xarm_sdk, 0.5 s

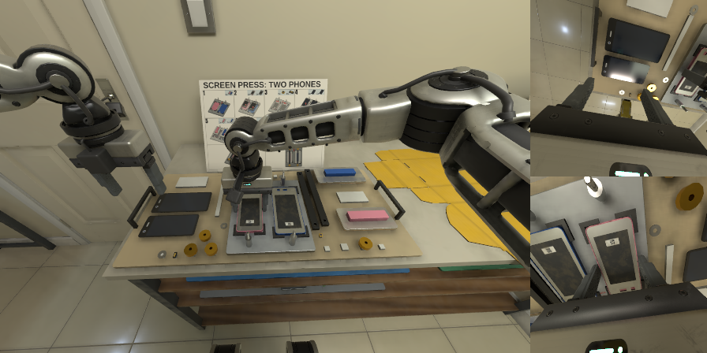R 425 29 856, 0 0 -100, -1 100 0, 65. L 390 254 968, 0 0 -100, 1 -100 0, 83. Base. Camera 124 -2 1230, 75 -2 -66, -3 -100 0
right.set_servo_cartesian([425.3, 28.8, 856.0, 179.8, 0.2, -179.5])
right.set_gripper_position(506)
left.set_servo_cartesian([389.6, 253.7, 968.5, 179.9, -0.1, 0.5])
left.set_gripper_position(639)
base.move(0.0, 0.0, 0.0)

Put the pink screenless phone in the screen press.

right.set_servo_cartesian([425.3, 28.8, 855.9, 180.0, 0.2, -179.5])
right.set_gripper_position(622)
left.set_servo_cartesian([389.8, 253.6, 968.5, 179.9, 0.0, 0.5])
